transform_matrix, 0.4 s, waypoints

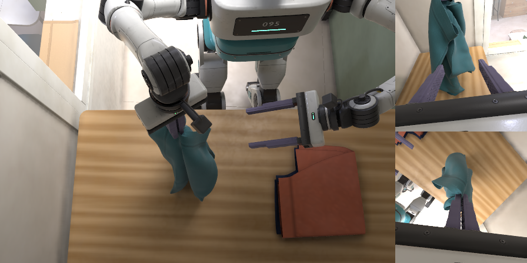R 473 -275 443, 11 0 -99, 48 -88 5, 3. L 450 -84 336, -2 -91 -42, -100 2 0, 79. Base. Camera 673 -240 1193, -25 2 -97, 6 100 0
right matrix: 0.872 0.478 0.107 0.473 0.481 -0.877 -0.004 -0.275 0.092 0.054 -0.994 0.443; gripper: 0.003
left matrix: -0.008 -1.000 -0.020 0.450 -0.419 0.021 -0.908 -0.084 0.908 0.001 -0.419 0.336; gripper: 0.079
base: 0.000 0.000 0.000

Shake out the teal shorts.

right matrix: 0.872 0.477 0.108 0.473 0.480 -0.877 -0.002 -0.274 0.094 0.054 -0.994 0.444; gripper: 0.002
left matrix: 0.012 -0.995 0.096 0.439 -0.416 -0.092 -0.905 -0.096 0.909 -0.029 -0.415 0.352; gripper: 0.073
